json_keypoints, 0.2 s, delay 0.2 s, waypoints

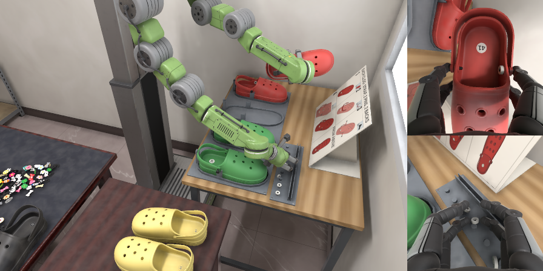R 620 -148 27, 44 58 -68, 80 -60 0, 19, tips 18 -18 146, 18 17 147, -18 17 147, -18 -18 147. L 561 181 253, -14 89 -44, -26 39 88, 111, tips 18 74 145, 18 -53 152, -18 -43 148, -18 63 144. Base. Camera 615 -1040 898, -28 70 -66, 94 35 -3
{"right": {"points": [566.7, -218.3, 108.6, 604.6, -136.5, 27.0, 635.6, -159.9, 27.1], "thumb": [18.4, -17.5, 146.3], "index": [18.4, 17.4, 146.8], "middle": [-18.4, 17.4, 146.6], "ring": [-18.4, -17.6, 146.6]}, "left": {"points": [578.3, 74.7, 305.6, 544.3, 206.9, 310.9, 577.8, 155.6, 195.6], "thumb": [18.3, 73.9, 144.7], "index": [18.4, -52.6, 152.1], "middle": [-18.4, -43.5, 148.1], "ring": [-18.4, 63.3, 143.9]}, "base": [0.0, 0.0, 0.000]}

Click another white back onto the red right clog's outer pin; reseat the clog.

{"right": {"points": [565.7, -217.6, 108.8, 608.2, -140.4, 26.1, 630.2, -157.3, 26.3], "thumb": [18.4, -11.9, 146.3], "index": [18.4, 10.5, 146.8], "middle": [-18.4, 10.5, 146.7], "ring": [-18.4, -10.9, 146.9]}, "left": {"points": [578.3, 74.4, 305.7, 546.3, 203.6, 304.5, 576.0, 158.5, 202.5], "thumb": [18.1, 19.1, 147.7], "index": [18.4, 22.4, 128.1], "middle": [-17.4, 20.8, 119.0], "ring": [-18.4, -15.7, 121.8]}, "base": [-0.3, -0.7, 0.000]}
